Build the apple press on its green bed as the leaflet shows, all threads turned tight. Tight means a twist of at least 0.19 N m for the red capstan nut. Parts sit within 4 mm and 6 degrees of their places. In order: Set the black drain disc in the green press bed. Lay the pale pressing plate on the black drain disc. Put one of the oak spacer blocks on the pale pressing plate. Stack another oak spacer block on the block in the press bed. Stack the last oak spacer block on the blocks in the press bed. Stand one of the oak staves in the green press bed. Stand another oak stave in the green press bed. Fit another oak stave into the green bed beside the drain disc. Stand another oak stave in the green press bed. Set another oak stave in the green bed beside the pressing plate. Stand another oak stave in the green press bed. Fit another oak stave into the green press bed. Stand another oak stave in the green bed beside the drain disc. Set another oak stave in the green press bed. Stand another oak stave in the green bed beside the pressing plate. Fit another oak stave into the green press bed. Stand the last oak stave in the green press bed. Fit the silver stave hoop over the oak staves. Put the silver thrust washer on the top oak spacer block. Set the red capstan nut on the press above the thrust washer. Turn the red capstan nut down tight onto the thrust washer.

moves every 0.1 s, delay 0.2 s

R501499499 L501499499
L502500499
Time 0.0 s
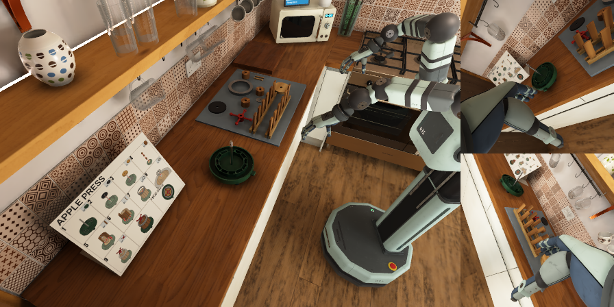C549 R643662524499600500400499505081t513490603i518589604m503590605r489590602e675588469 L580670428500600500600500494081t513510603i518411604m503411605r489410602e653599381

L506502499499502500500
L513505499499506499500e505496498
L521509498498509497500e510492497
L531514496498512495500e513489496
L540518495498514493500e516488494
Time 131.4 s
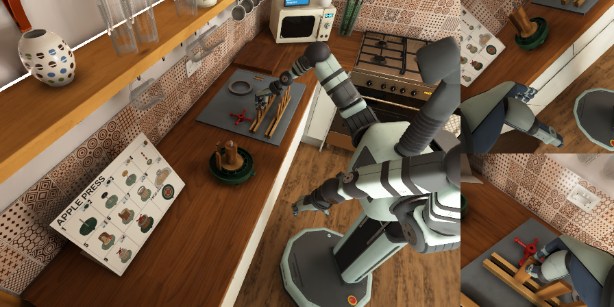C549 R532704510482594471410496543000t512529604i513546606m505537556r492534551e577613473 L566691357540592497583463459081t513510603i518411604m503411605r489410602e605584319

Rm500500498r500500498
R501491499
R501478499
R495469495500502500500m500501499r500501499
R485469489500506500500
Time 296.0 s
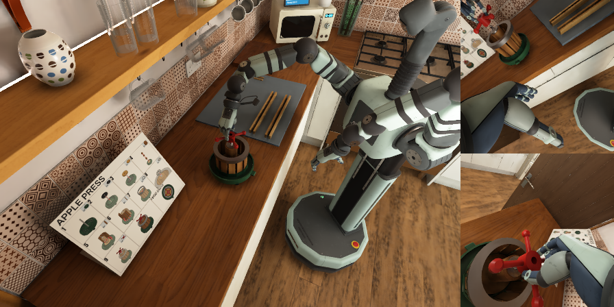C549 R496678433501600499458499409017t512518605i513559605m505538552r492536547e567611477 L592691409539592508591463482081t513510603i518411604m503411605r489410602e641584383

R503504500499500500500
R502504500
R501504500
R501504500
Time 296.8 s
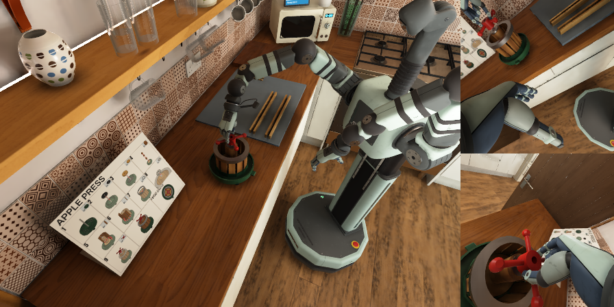C549 R496681434501600496456497410016t512519604i513558605m505538552r492536547e567611477 L592691409539592508591463482081t513510603i518411604m503411605r489410602e641584383

hold
R501499500
hold
hold
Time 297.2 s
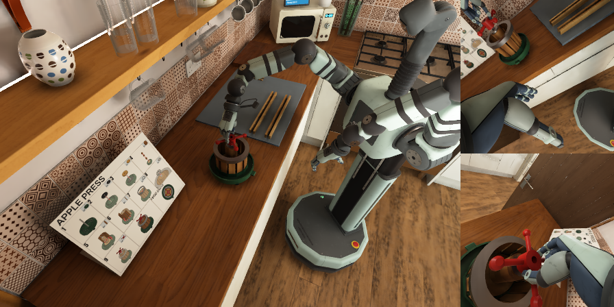C549 R496681434501600496458497410016t514519604i513558605m505538552r492536547e566612477 L592691409539592508591462482081t513510603i518411604m503411605r489410602e641584383

hold
R502499499500508500500
R503499500500514500500
R503498500500511501500
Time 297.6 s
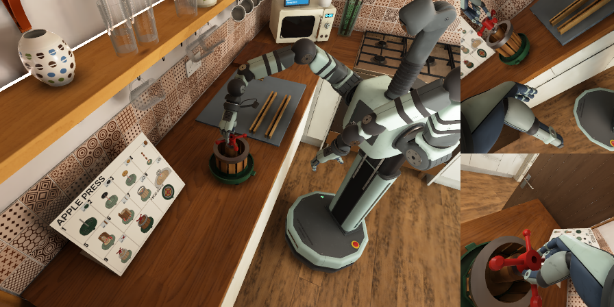C549 R496681434501600496454497411016t513519604i513558605m505538552r492536547e567611477 L592691409539592508591462482081t513510603i518411604m503411605r489410602e641584383

hold
hold
hold
R502500500t502507499i501492499
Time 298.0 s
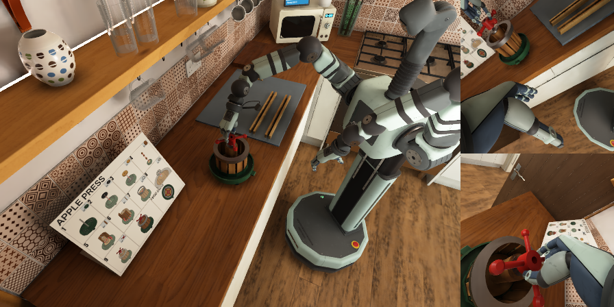C549 R497681434500600496446497416016t511519604i513558605m505538552r492536547e570608475 L592691409539592508591463482081t513510603i518411604m503411605r489410602e641584383

Rt499500500i499500500
Rt500499500i500501500
R501499500
R501498500t501499500i501500500
Ri500501500
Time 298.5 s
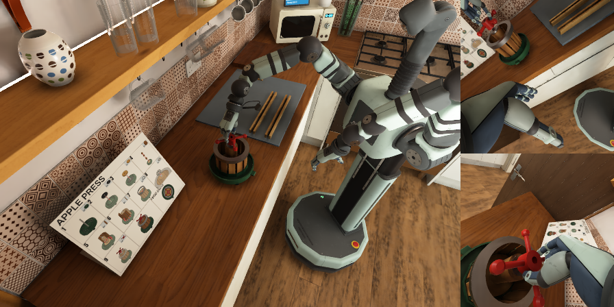C549 R497681434500600496446497416019t511518604i512560605m505538552r492536547e570608475 L592691409539592508591463482081t513510603i518411604m503411605r489410602e641584383

R502497500t500495500i500505500
R502495500t501491500i500508500m500499504r500499504
R502488500t501493500m500498506r500498505
R501483500t501496500m500499506r500498506
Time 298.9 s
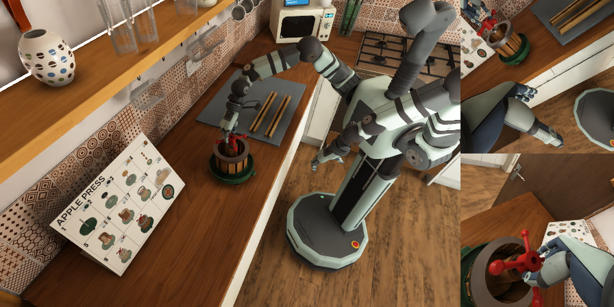C549 R497680434500600496446497416025t511513604i513565605m505537553r492536548e570608475 L592691409539592508591463482081t513510603i518411604m503411605r489410602e641584383

R501483500m500500505r500499504
R501487500m500501504r500500503
R501492500r500500502
Rm500500502
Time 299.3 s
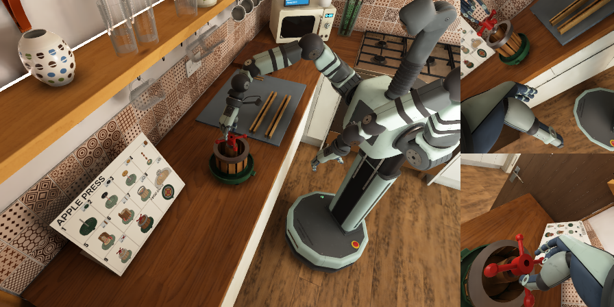C549 R497674434500600496446497416030t512509604i513568605m505536560r492534554e571606476 L592691409539592508591463482081t513510603i518411604m503411605r489410602e641584383

hold
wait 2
R498500501t500504500i500496500
R495500501t500506500i500495500
R493501502i500495500
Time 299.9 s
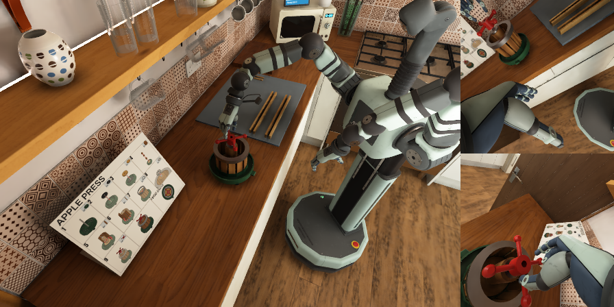C549 R497674434500600496446497416030t512509604i513568605m505536562r492534555e571606476 L592691409539592508591463482081t513510603i518411604m503411605r489410602e641584383

R492500502t500504500i500495500
R493500502t500504500i500495500
R493500502i500495500
R493500502t500504500i500495500
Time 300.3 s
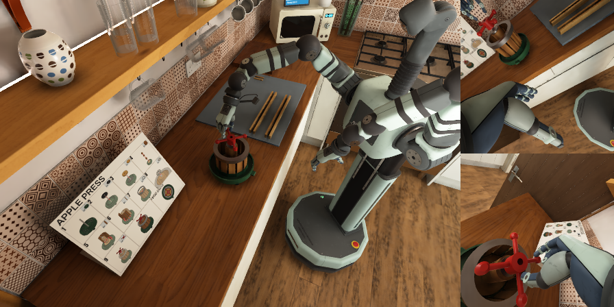C549 R493674435500600496446497416021t512515604i513562605m505536562r492534555e568609478 L592691409539592508591463482081t513510603i518411604m503411605r489410602e641584383

R493501502t500504500i500495500
R494503502t500504500i500495500
R495506502t500504500i500495500
R497509501t500504500i500495500
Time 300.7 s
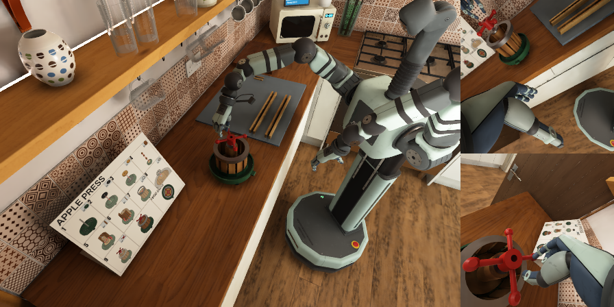C549 R489675435500600496446497416014t512519604i513556605m505536562r492534555e565613479 L592691409539592508591463482081t513510603i518411604m503411605r489410602e641584383

R499510500t500504500i500495500
R501511500t500504500i501495500
R502510500t500504500i501494500
R502506500t500504500i501494500
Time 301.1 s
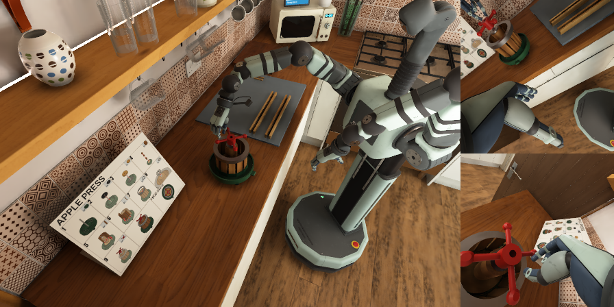C549 R488679436500600496446497416007t513524604i513551606m505536562r492534555e564615479 L592691409539592508591463482081t513510603i518411604m503411605r489410602e641584383

Rt500504500i501494500
Rt500505500i500495499
Rt500505500
R503499501t500505500
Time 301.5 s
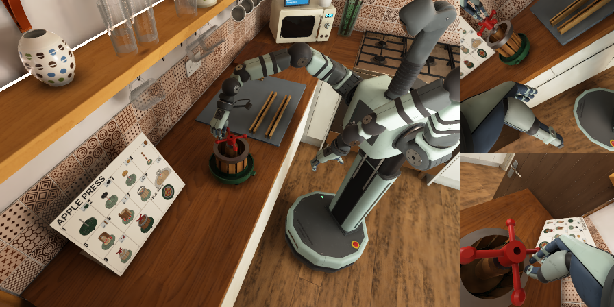C549 R488681436500600496446497416000t513528604i514544606m505536562r492534555e563616479 L592691409539592508591463482081t513510603i518411604m503411605r489410602e641584383

R509499511t500505500
R517499520t500505500
R525498521t500504499i500496499
R531499514t500505498i501495498m500500498r500500498
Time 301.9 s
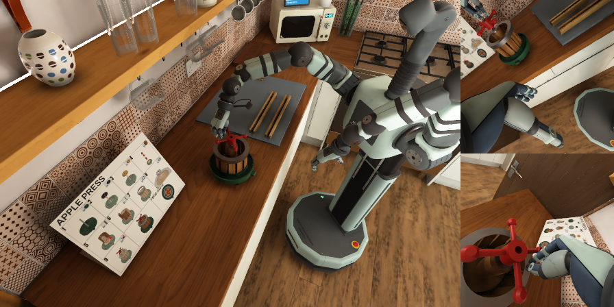C549 R490681439500600496446497416000t513533605i514543605m505536562r492534555e566612480 L592691409539592508591462482081t513510603i518411604m503411605r489410602e641584383

R533499502t501504498i501493498m500500497
R532500491i501494498r500500497
R527500481m500500498
R520500474m500500498r500501498
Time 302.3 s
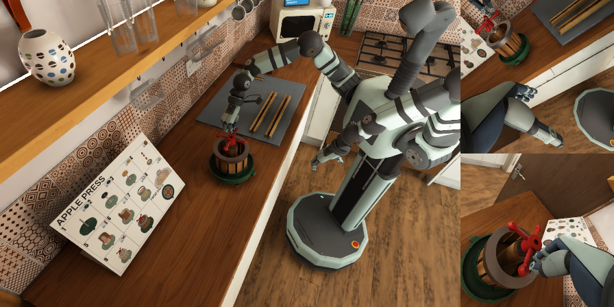C549 R501681443500600496446497416000t512534604i514543606m506536560r492534554e574603477 L592691409539592508591463482081t513510603i518411604m503411605r489410602e641584383

R510499469
R500500467i501498499
R489500470t501506499m500500501r500500501
R480500476t501505499i500499500
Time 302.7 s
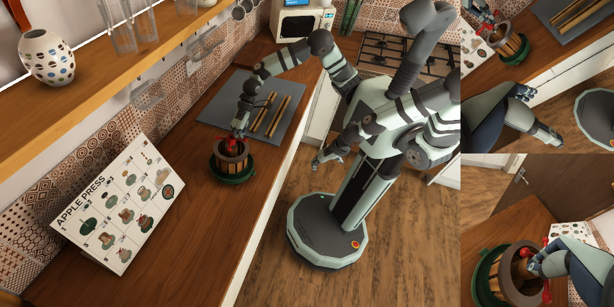C549 R508681432500600497446497416000t512532605i514540605m506536558r492534551e577602470 L592691409539592508591463482081t513510603i518411604m503411605r489410602e641584383

R473500485m500500502r500500502
R470500495i499501500m500500502r500500502
R470500507t501506499i500499500m500500502
R473500517i500498499m500500501
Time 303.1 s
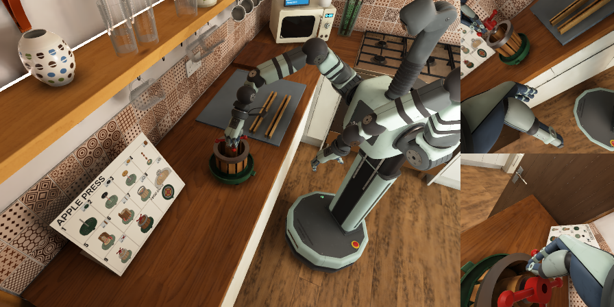C549 R499682423501600497446497416000t512532605i514541605m506536559r492534553e569611470 L592691409539592508591463482081t513510603i518411604m503411605r489410602e641584383

R480499525
R489499530t500507498i501495498m500500499r500500499
R501499533m500500498r500500498
R511500532
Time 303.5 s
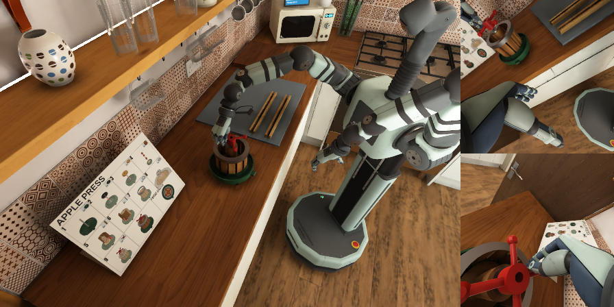C549 R488682430500600496446497416000t513535605i514543605m505536561r492534554e563617476 L592691409539592508591463482081t513510603i518411604m503411605r489410602e641584383

R521499526m500500498r500500498
R528499518
R533499507
R534500497i501494498m500500499
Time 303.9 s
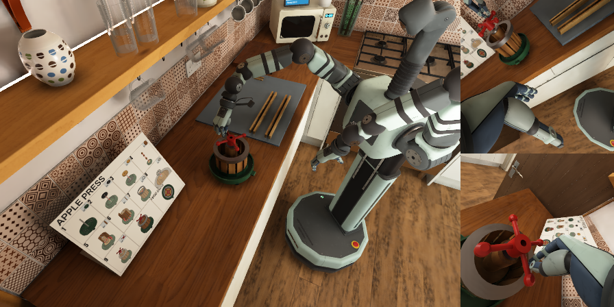C549 R493682442500600496446497416000t512535605i514544605m506536558r492534552e568609480 L592691409539592508591462482081t513510603i518411604m503411605r489410602e641584383

R530500486
R525500478
R516500471
R506500467i501494498
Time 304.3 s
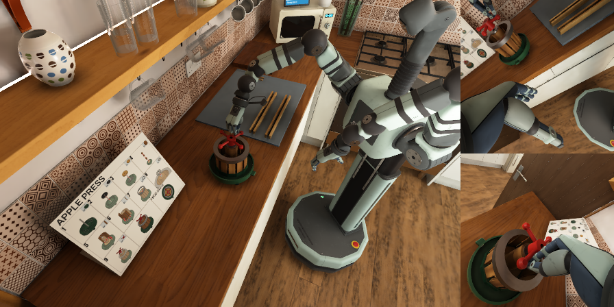C549 R505682440500600496446497416000t512535605i514544606m506537557r492534551e576602474 L592691409539592508591463482081t513510603i518411604m503411605r489410602e641584383

R494500468
R485500472
R476500480
R471500489
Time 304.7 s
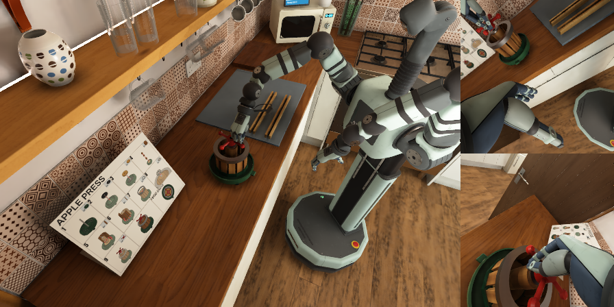C549 R506682427500600497446497416000t512535605i514543605m506536557r492534551e575605469 L592691409539592508591463482081t513510603i518411604m503411605r489410602e641584383

R470500501
R471500511t501505498i501495498
R477500521
R484500527
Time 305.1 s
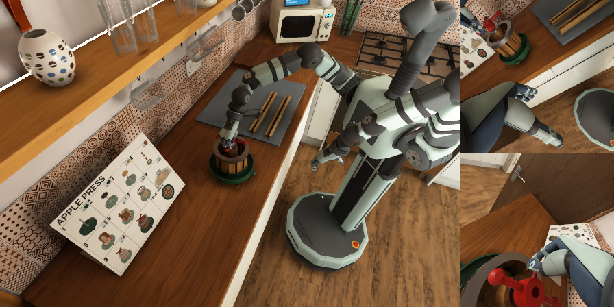C549 R494683424501600496446497416000t513535605i514543605m506536557r492534551e566615472 L592691409539592508591463482081t513510603i518411604m503411605r489410602e641584383

R494499532t500506498i500494498
R502499531
R505499520
R505499508
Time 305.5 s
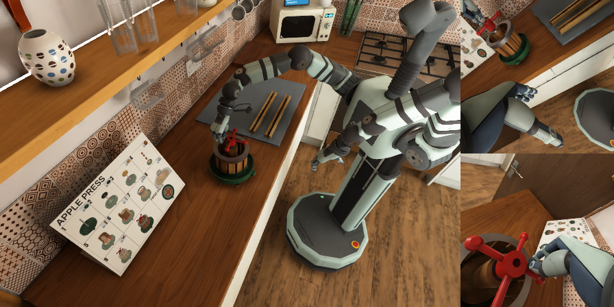C549 R488683435500600496446497416000t513535604i514544606m506536557r492534551e564615478 L592691409539592508591462482081t513510603i518411604m503411605r489410602e641584383

hold
Rt501505498i501494498
R501500499
Rt501505498i501495498
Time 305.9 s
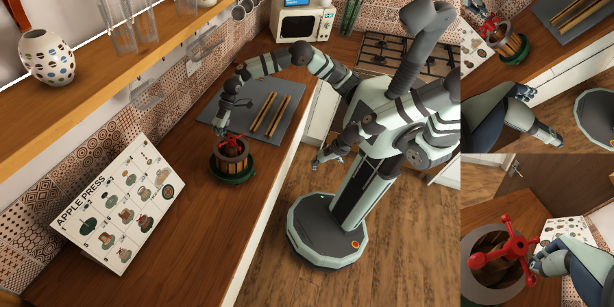C549 R489682439500600496446497416000t512535604i514544606m506536557r492534551e564614479 L592691409539592508591463482081t513510603i518411604m503411605r489410602e641584383

R507499505t501505498
R518499513
R528499515t501504499
R534499509t501503499i501495499
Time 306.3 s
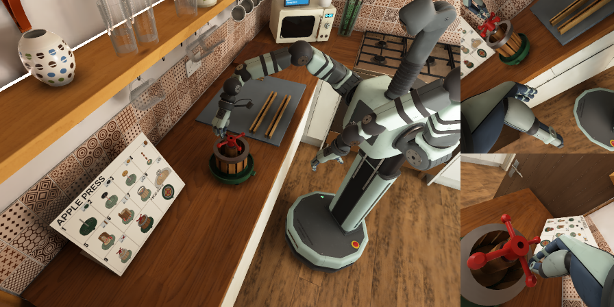C549 R490683440500600496446497416000t512536604i514544605m506536557r492534551e566611479 L592691409539592508591462482081t513510603i518411604m503411605r489410602e641584383

R534499498
R531500486e518487482
R524500477e514493479
R515500469
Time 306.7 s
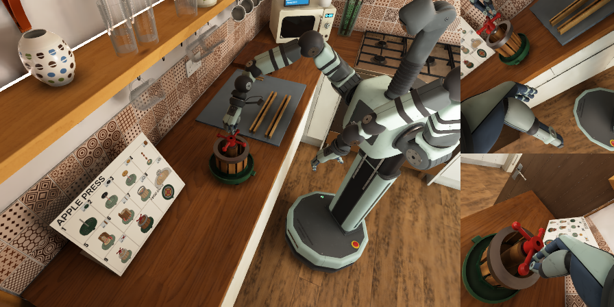C549 R503683442500600496446497416000t512535604i514544606m506536557r492534551e575603475 L592691409539592508591463482081t513510603i518411604m503411605r489410602e641584383

R504500467t501505498i501496498
R493500468
R483500474t501506499i500496499
R475500480t501506499i500496499
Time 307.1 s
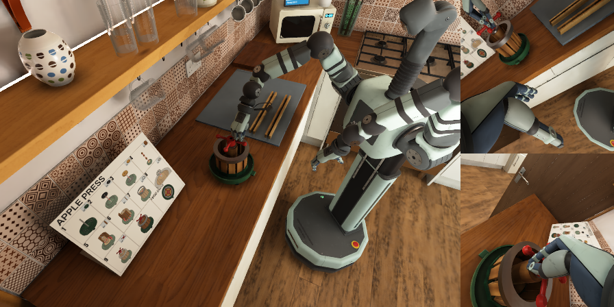C549 R507683430500600497446497416000t512534604i515542605m506536557r492534551e576604468 L592691409539592508591463482081t513510603i518411604m503411605r489410602e640584383

R470500491
R468500503
R472500515t501505498
R478500524
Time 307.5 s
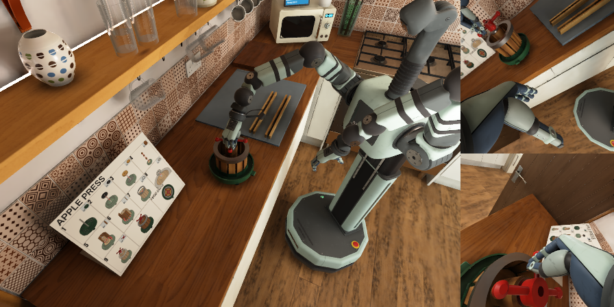C549 R496683423501600497446498416000t512534605i514543605m506536557r492534551e567613470 L592691409539592508591463482081t513510603i518411604m503411605r489410602e641584383

R487499530t500506498
R497499534
R509499532i501495498
R520499528
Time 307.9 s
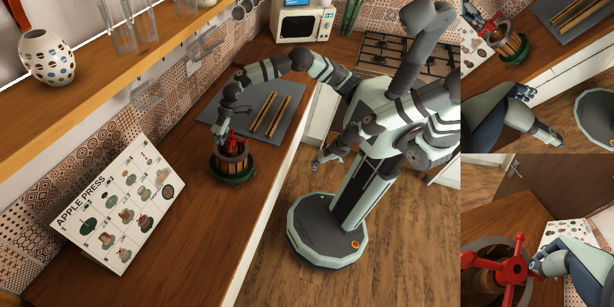C549 R488683433500600496446497416000t512535604i514543605m506536557r492534551e563616477 L592691409539592508591463482081t513510603i518411604m503411605r489410602e641584383

R528499519
R533500509
R534500497
R532500487
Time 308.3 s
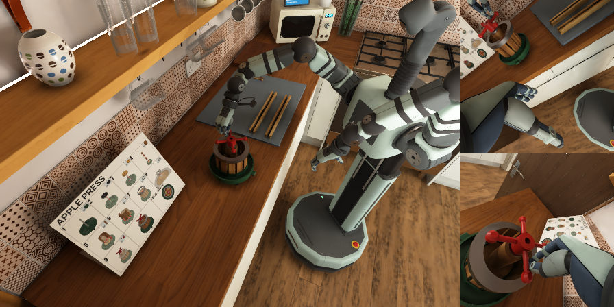C549 R496683443500600496446497416000t511535604i515543605m506536557r492534551e570607478 L592691409539592508591462482081t513510603i518411604m503411605r489410602e641584383

R525499477
R517499470
R506500467i500494498
R494501467
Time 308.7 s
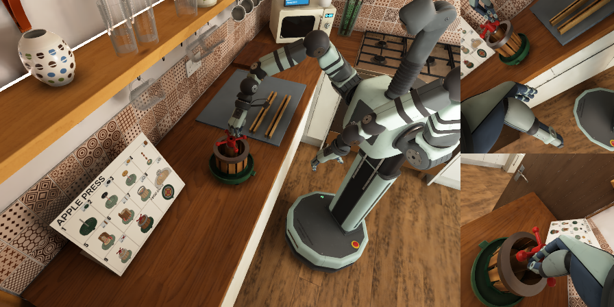C549 R507684437500600496446497416000t512535604i515543605m506536557r492534551e577602471 L592691409539592508591463482081t513510603i518411604m503411605r489410602e641584383

R483501472
R475500480
R470500491
R468500502i501495498
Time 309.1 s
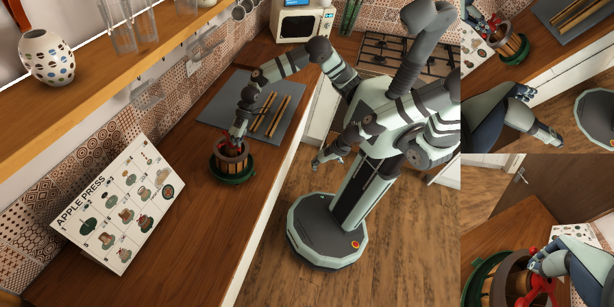C549 R503684424500600497446497416000t512535604i514543605m506536557r492534551e572608467 L592691409539592508591463482081t513510603i518411604m503411605r489410602e640584383

R471499514
R477499523
R486499522
R495500513
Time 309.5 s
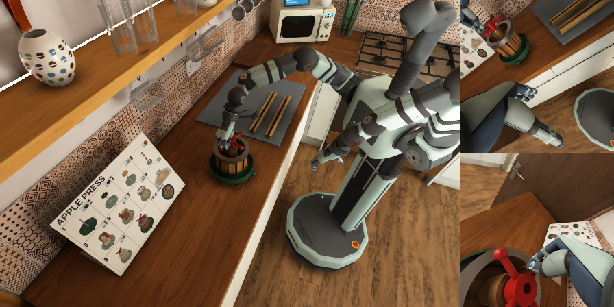C549 R490684426501600496446497416000t512535605i514543605m506536557r492534551e564617473 L592691409539592508591463482081t513510603i518411604m503411605r489410602e641584383

hold
R502499500
hold
hold
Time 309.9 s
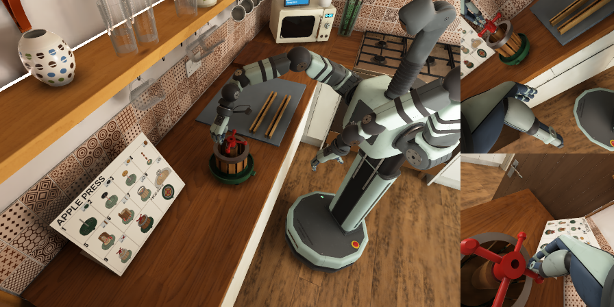C549 R488684431500600496446497416000t512535604i514543605m506536557r492534551e563618475 L592691409539592508591463482081t513510603i518411604m503411605r489410602e641584383

R501500501
R501500503
R501499505
R501499506t501504498i501495498
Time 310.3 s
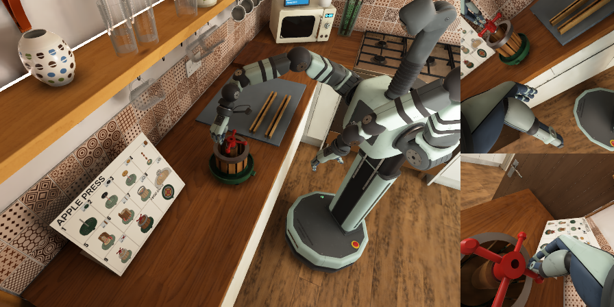C549 R487684431500600496446497416000t512535604i514543605m506536557r492534551e562618475 L592691409539592508591463482081t513510603i518411604m503411605r489410602e641584383

R502499507
R502500507i501495499
R502500507t501503499
R502499506
